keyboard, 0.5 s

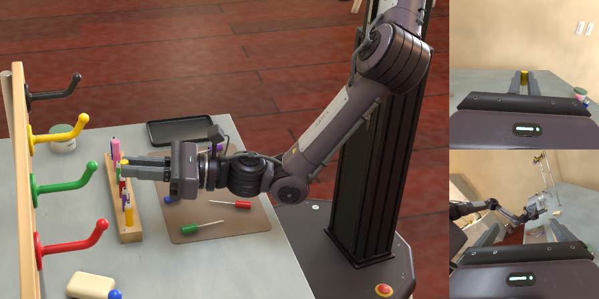R -201 588 1482, 35 7 -93, -87 39 -30, 110. L -145 785 1042, -100 -8 -5, -5 0 100, 14. Camera 1724, 2 58 81, 100 -3 0

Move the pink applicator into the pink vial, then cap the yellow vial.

L> f7 w1 x14
